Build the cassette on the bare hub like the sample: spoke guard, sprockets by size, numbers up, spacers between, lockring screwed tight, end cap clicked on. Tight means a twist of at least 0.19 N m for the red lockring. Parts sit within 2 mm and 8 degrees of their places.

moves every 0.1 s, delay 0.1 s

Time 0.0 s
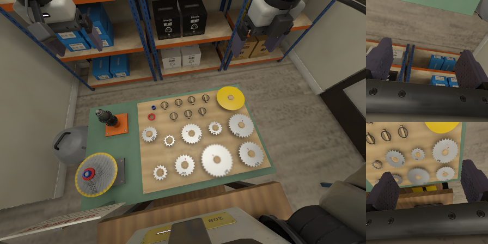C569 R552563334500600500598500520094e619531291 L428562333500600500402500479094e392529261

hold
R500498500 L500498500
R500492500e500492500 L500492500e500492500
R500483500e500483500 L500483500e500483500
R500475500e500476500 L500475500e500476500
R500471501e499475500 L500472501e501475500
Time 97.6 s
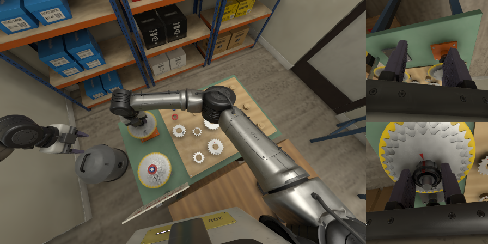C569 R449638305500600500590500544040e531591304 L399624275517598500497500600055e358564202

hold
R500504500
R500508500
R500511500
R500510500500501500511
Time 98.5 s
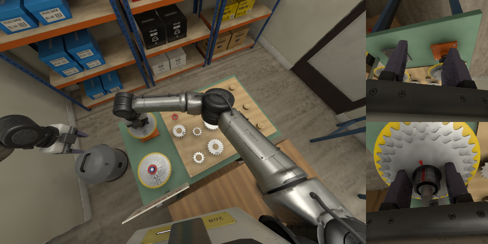C569 R449642305500600500590500544051e531593303 L399624275517598500497500600055e358564202

hold
R500490500 L509500503
R500480500 L520500507500501500496
R502470501500499500500 L535499512
R508468502500498500495 L544499515500502500493
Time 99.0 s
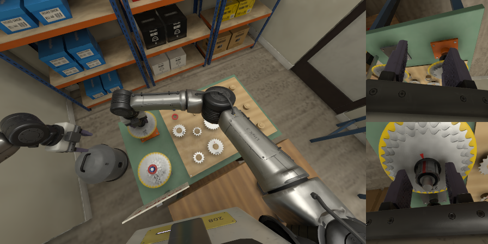C569 R449637305500600500590500544051e531591304 L404624277517598500498500600055e358564205

R525476503501494500500 L550499517500502500500
R543488504502489500491e543493515 L552500518500502500500e513494550
R554497505502487501500e555496515 L554499518500502499497e518494551
R556500505502486501497 L554499518500502499495e520495552
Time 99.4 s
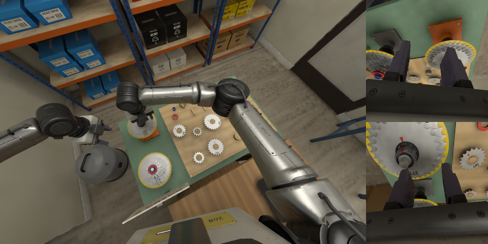C569 R461628307499600502585500553042e540587309 L425624284517599500500500600045e361563223

R556504504502486501500 L553500518500502500500e525498553
R555506504501486501500 L552499517500502500497e529498552
R555510504501487501500 L553500517500502500500e530499549
R554513505501487502500 L552502518500502499500e532500546
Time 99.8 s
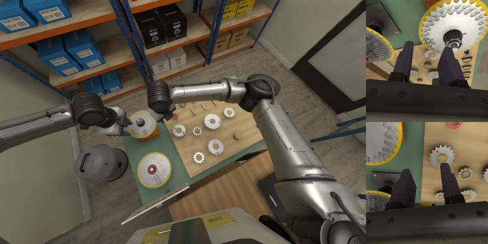C569 R484629309496600504573500568039e564586313 L446622292517599499503500600040e371560245

R553518504501487502500 L552508518500502499500e538504546
R553520504501487501500 L551511517500502500500
R552521504501487501500 L550516516501502500500
R551520504501487502500 L548519516501502500500
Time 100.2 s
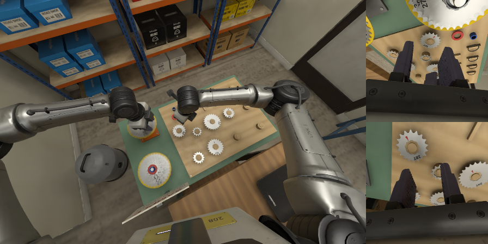C569 R506637311493600505559500581039e588589309 L467627299517599498506501600040e385562264

R551520504501487502500 L547523516
R552521504501488501500 L547525516500502500500e543516528
R552521504501488501500 L546527515e545516525
R551521504501487502500 L546527515500502500500
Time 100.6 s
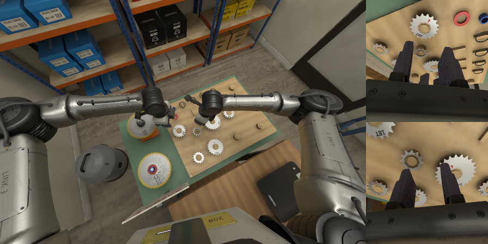C569 R527645313490599505544500590039e609590301 L487636306517599498509501600040e403569277

R551520504501487502500 L546526515
R551521504501488502500 L546526515501502499500
R550520504501488502500e535491471 L546526516501502499500
R547519503501488502500e530490473 L545526516501502500500
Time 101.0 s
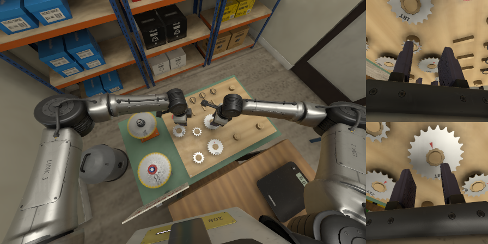C569 R547654315486599504527500596039e627588289 L506647313517598498511500599040e422577285

R538514503501490502500 L545526516
R527511502500493501500 L542524515500502500500e550517503
R513506501 L533520512
R504502500 L522513509
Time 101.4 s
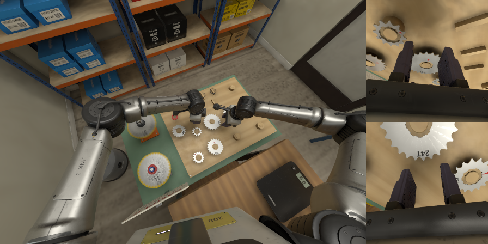C569 R562660316483599503514500599039e637585279 L525658319517598497514501599040e447587288

L511507505501500500500
hold
hold
hold
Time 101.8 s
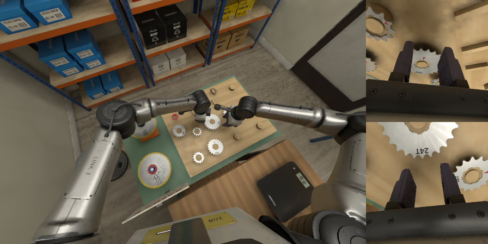C569 R562660316483599503514500599039e637585279 L528660321517598497514500599040e451589288

hold
R500507501 L500507500
R499513501 L500513500
R499517500 L500518500
R499516500 L500517500
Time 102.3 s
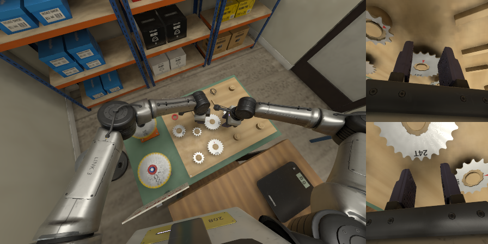C569 R562662316483599503514500599039e636586279 L528662321517598497514500599040e451590288

R499513501 L502513500
R497508501 L503507500
R495503501 L505503500
R495501501 L505501499
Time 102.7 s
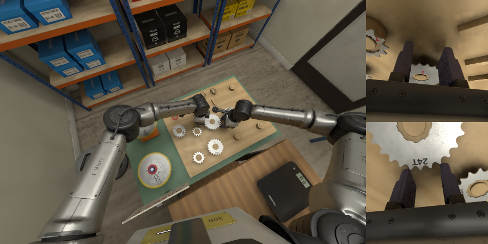C569 R561668316483599503514500599039e635589280 L529668321517598497514500599040e453594287

R496500501500500501500 L504500499500500500497
R496499500 L504498499
R497492500 L504493499
R497485500 L504485498
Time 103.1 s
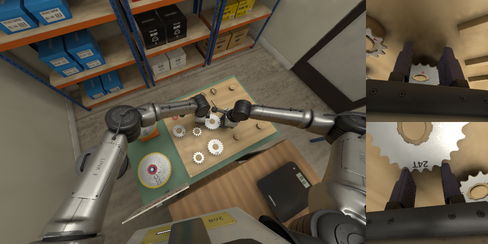C569 R560668316483599502514500599040e634589281 L529668321516599498514500599039e454594286

R497481501 L504481499
R496481501 L504481499e498487504
R496487501 L504488499
hold
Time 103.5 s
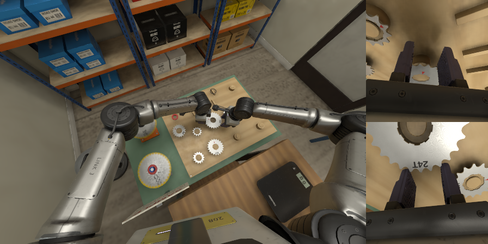C569 R561662316484599502514500599040e636587280 L529662321516599498514500599038e452590288

L504499498
hold
hold
R487495498500502501500 L495495498500503499500
R476490495500505501500 L485490498500505499500
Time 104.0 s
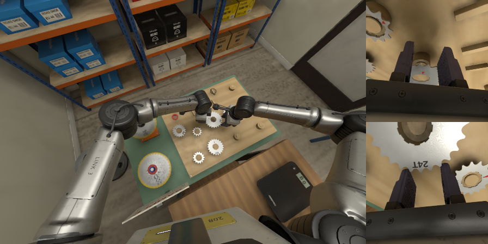C569 R560661316484599502514500599040e636586280 L529661321516599498514500599038e452589288

R461483492501508501497 L471483499500509499500
R452478490501510501497e477503523 L462479499499511499500
R446475489500512501500e470504528 L457476499499512498500
R444475488500512502500e465505530 L456475499500513499500
